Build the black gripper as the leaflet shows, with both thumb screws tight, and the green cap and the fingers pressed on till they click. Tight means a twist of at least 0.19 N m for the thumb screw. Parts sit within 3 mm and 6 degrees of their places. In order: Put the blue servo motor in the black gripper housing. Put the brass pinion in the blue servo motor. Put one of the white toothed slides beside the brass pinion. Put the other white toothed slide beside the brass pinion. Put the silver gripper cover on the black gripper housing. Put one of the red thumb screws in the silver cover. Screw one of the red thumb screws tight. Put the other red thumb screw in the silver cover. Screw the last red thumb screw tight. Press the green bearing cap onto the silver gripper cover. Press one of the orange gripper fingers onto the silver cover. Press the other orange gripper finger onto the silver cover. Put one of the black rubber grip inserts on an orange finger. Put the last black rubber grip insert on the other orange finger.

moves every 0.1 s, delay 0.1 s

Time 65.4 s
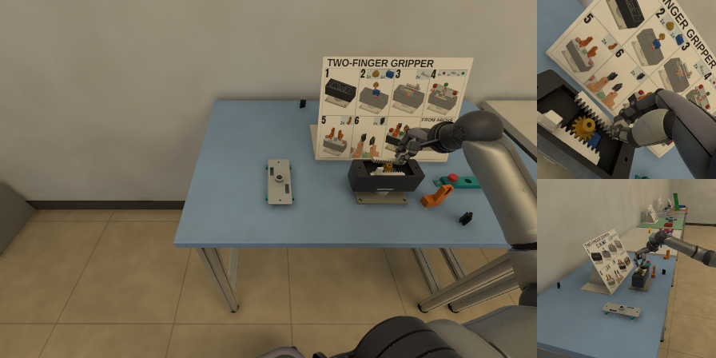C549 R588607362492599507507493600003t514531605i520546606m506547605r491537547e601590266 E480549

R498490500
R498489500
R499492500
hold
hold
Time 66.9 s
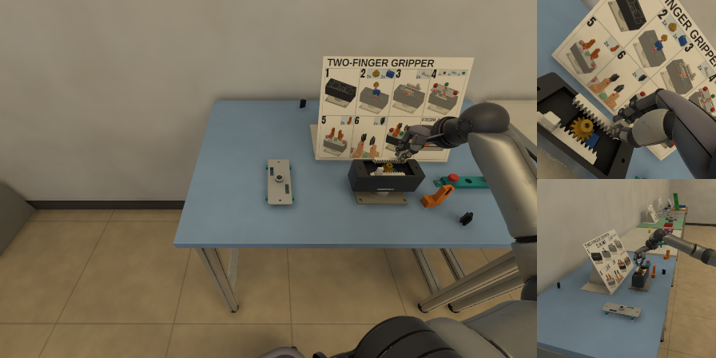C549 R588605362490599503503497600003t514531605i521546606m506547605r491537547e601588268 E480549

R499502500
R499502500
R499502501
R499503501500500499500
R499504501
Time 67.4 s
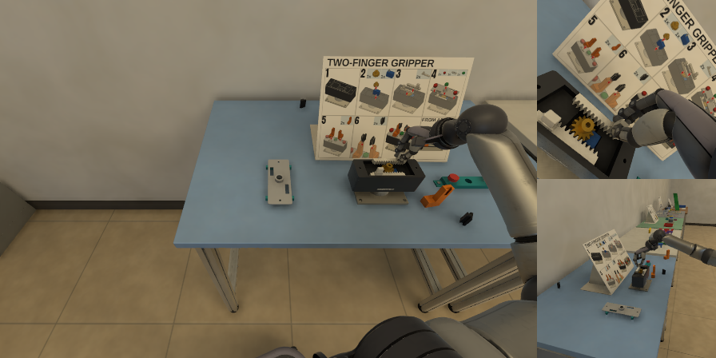C549 R588606362490599503503498600003t514531605i521546606m506547605r491537547e601588268 E480549

hold
R499501500500500499500
R499500500
hold
hold
R498502500500500499500t501515494i498493497m499495498
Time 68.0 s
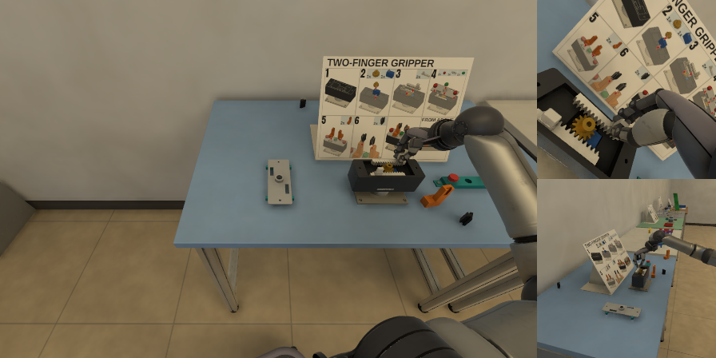C549 R588607363491600502503498600003t514531605i521546606m506547605r491537547e601588268 E480549

R498505500500500497500t501514495i498494497m499496498
Rt501512495
Rt501509497i498496499m499497499
R499501500t500503499i500498500m500499500
R499501500t500499500i500501500m500501500
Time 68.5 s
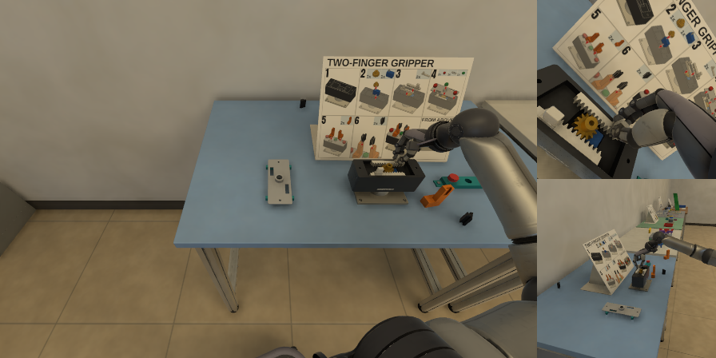C549 R588608363493600503503498600004t514531605i521547606m505547605r491537547e601588268 E480549

Rt500498500i501502500m501502500
Rt500497500i500503500m501503500
Rt500496500i500504500m500505500
Rt500495500i499506500m500506500r500499504
Rt499497499i499505499m499507500
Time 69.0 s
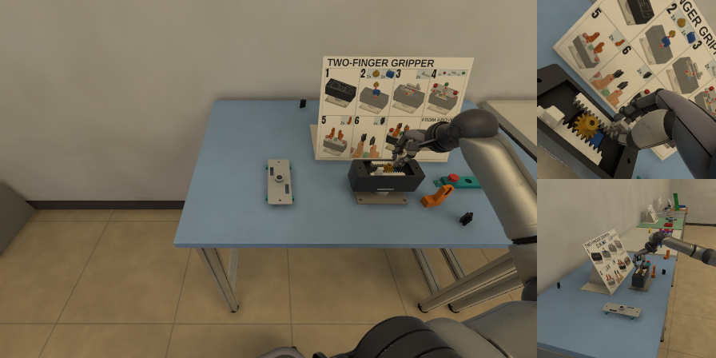C549 R588608363494600502502498600014t513526605i521551606m506552605r491536547e601588268 E480549

Rm500503500r500497506
Rt499500500m499500500r500498505
Rm500498500
Rr500500503
Ri500499500
hold
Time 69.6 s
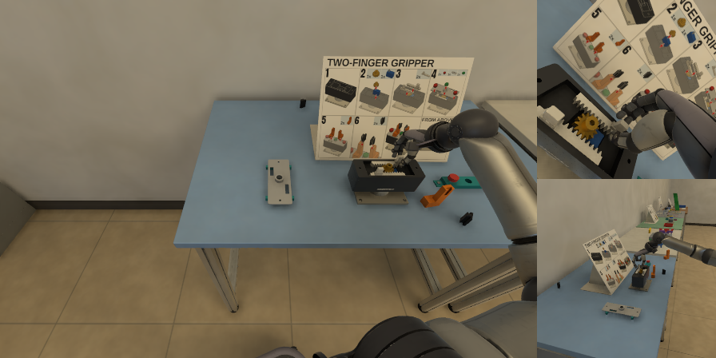C549 R588608363493600502502498600017t512524605i520554605m505554605r491534555e601588268 E480549

hold
R499488500
R498478499t500496500i500504500m500504500
R493471500500503500500t500490500i500510500m500510500
R487473500499507500500
R477482500499512500500
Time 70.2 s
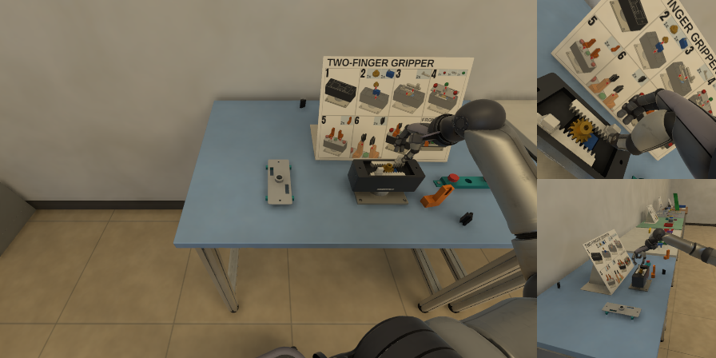C549 R587603363493600502504498600028t512519605i520560605m505560605r491534555e601586269 E480549

R469492500499517499500
R462500500499521499500
R458504500498523499500
R456504500499524500500
R455505500499525500500
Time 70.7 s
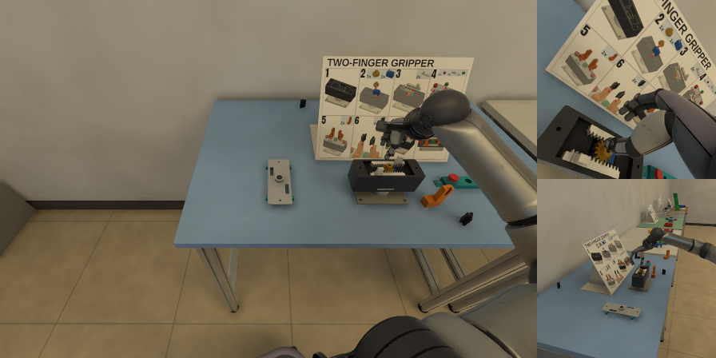C549 R573600363495600502531500595037t512515605i520564605m505564605r491534555e600577274 E480549

R455505500499525500500
R455505500499525499500
R455506500499525499500
R455507500499525499500
R455509499499525500500
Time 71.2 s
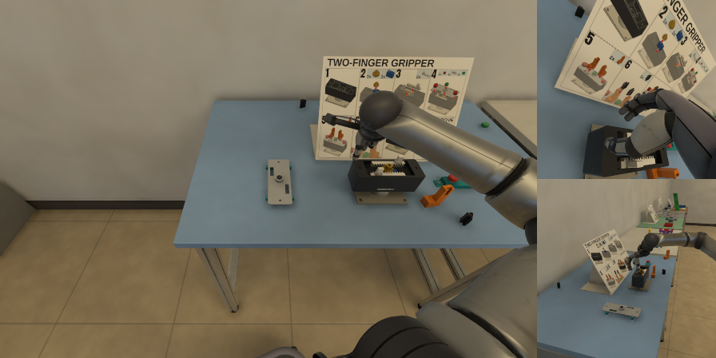C549 R557603363496600502558501581037t512515605i520564605m505564605r491534555e595565283 E480549

R455511500499525500500
R455513500499525500500e456475537
R455514500499525499500e452481537
R455515499499525499500e451486534
R455516499499525499500e448492533
